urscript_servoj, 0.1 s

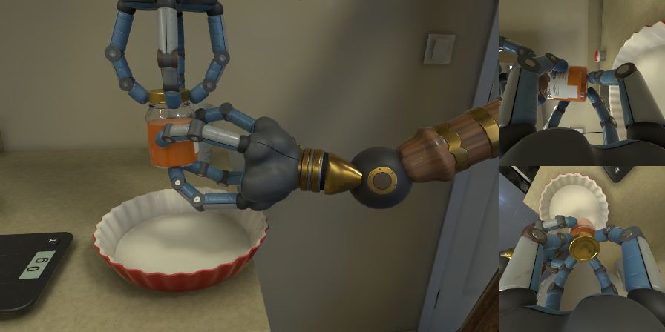R joints -24 32 11 73 -6 -103 104, 737 -46 1146, 0 1 -100, -2 -100 -1, 51, tips 0 -37 178, 45 0 178, 0 33 178, -28 0 178. L joints -75 10 67 56 -29 31 61, 733 -37 1053, 92 -39 0, -28 -66 -70, 61, tips 0 27 173, 53 5 177, -3 -53 176, -23 2 173. Torso joints 758. Camera 701 475 1229, -13 -93 -35, -99 13 2
servoj([-0.4112, 0.5509, 0.1973, 1.2662, -0.1002, -1.7985, 1.8078]) # right
rq_move(189) # right
set_thumb([0.000, -0.037, 0.178]) # right
set_index([0.045, 0.000, 0.178]) # right
set_middle([0.000, 0.033, 0.178]) # right
set_ring([-0.028, 0.000, 0.178]) # right
servoj([-1.3028, 0.1794, 1.1706, 0.9696, -0.5108, 0.5457, 1.0666]) # left
rq_move(176) # left
set_thumb([0.000, 0.027, 0.173]) # left
set_index([0.053, 0.005, 0.177]) # left
set_middle([-0.003, -0.053, 0.176]) # left
set_ring([-0.023, 0.002, 0.173]) # left
set_torso([0.758])

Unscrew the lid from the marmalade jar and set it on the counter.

servoj([-0.3522, 0.5562, 0.1110, 1.2548, -0.0605, -1.8078, 1.4138]) # right
rq_move(208) # right
set_thumb([0.000, -0.008, 0.163]) # right
set_index([0.003, -0.004, 0.157]) # right
set_middle([0.003, -0.007, 0.153]) # right
set_ring([0.010, 0.003, 0.152]) # right
servoj([-1.2957, 0.1772, 1.1645, 0.9682, -0.5198, 0.5517, 1.0721]) # left
rq_move(196) # left
set_thumb([0.000, 0.024, 0.172]) # left
set_index([0.016, -0.015, 0.160]) # left
set_middle([0.016, -0.015, 0.158]) # left
set_ring([-0.018, -0.007, 0.171]) # left
